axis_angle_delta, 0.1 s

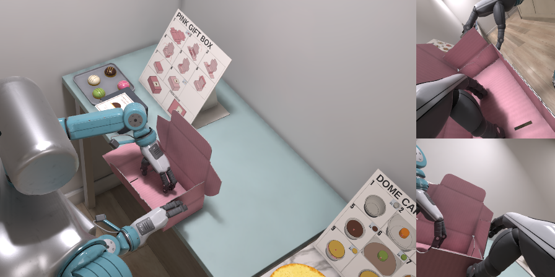R 426 -84 80, 77 10 -64, 61 -42 67, 75, tips 15 1 124, 22 91 125, 4 92 125. L 517 53 17, 1 1 -100, -7 100 1, 75, tips 15 -2 125, 21 -92 125, 4 -92 125. Base. Camera -206 -610 1319, 55 38 -74, 66 -74 11

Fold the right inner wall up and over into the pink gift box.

right position: 1.1 0.6 0.4; rotation: -0.42 -0.18 0.89 7.9; gripper: 7.5; thumb: 0.0 0.1 0.0; index: -0.1 0.0 0.0; middle: 0.0 0.0 0.0
left position: -0.2 0.3 -1.0; rotation: 0.89 0.45 0.02 2.1; gripper: 7.7; thumb: 0.0 0.0 0.0; middle: 0.0 -0.5 0.2
base: 0.0 0.0 0.0
